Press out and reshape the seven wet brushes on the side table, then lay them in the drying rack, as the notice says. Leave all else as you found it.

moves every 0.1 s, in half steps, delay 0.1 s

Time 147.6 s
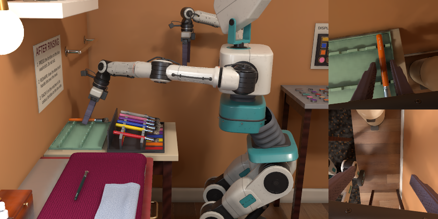C517 R531595783500600500517500598128e602546799 L412642674461592501501500600033e498574627

hold
hold
hold
hold
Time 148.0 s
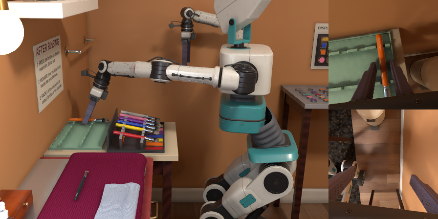C517 R531595783500600500517500598128e602546799 L412642674461592500501500600023e498574627

hold
hold
hold
L500478500
L500454500
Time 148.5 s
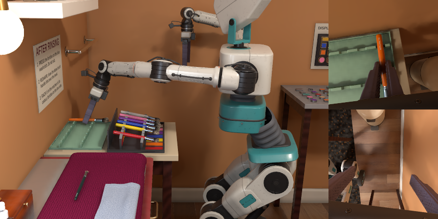C517 R531595783500600500517500598128e602546799 L413641674461592500501500600013e498574627

L502428495
L504414485500498500500
L509420463501496502500
L512440438500494504500
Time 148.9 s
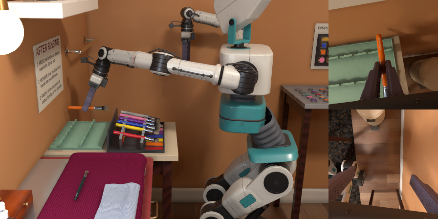C517 R531595783500600500517500598128e602546799 L413625671460592500500500600013e498566625

L515464415499494507500
L517482403497494508500
L519490397497492508500e517472396
L521492397497492508500
